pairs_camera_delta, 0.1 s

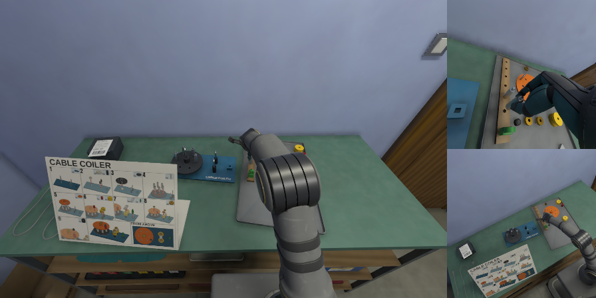R 123 32 813, -13 65 74, 64 -51 57, 4, tips 13 26 104, 14 48 105, 6 37 56. Base. Camera 676, 0 -74 -68

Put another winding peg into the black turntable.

position x=-45 y=-25 z=-32 rotation rx=+0.0 ry=-8.2 rz=-7.6 grip=-4 thumb thumb_x=+1 thumb_y=+11 thumb_z=-3 index index_x=+2 index_y=-11 index_z=-4 middle middle_x=+0 middle_y=+0 middle_z=-1 | base forward=+0 left=+0 turn_left=+0.0
